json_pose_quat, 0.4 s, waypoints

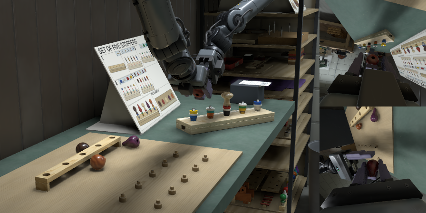R 408 87 157, -24 78 -58, 17 -55 -82, 33. L 406 95 156, 24 -78 -57, 96 30 0, 56. Base. Camera -398 1196 439, 63 -74 -23, -76 -65 -1
{"right": {"position": [0.408, 0.087, 0.157], "rotation": [0.455, -0.878, -0.133, 0.066], "gripper": 0.033}, "left": {"position": [0.406, 0.095, 0.156], "rotation": [0.372, 0.525, 0.714, -0.276], "gripper": 0.056}, "base": [0.000, 0.000, 0.000]}

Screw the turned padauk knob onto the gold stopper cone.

{"right": {"position": [0.415, 0.057, 0.171], "rotation": [0.444, -0.879, -0.167, 0.047], "gripper": 0.000}, "left": {"position": [0.403, 0.124, 0.170], "rotation": [0.359, 0.514, 0.729, -0.275]}}
